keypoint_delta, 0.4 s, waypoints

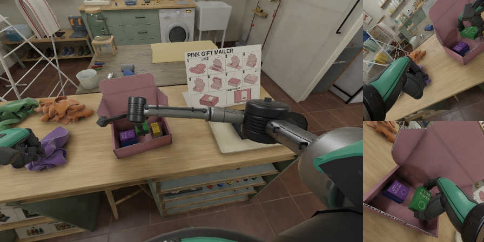R -163 476 417, 4 100 9, -35 -7 94, 69, tips 15 5 125, 24 89 125, 6 89 125, -10 43 56, -22 42 51. L -388 377 219, -2 99 14, 17 14 -98, 0, tips 21 -44 80, 17 -47 124, 6 -44 75, -10 -40 66, -23 -39 60. Base. Head -19 46. Camera 572, 1 73 68, 100 -1 0

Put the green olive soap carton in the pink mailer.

R497559507494499514505501486t502538494i499481499m500481497r500500500l500500500 L500500500t500501500i500499501m500500500r500500500l500500501 B500500500 E500500
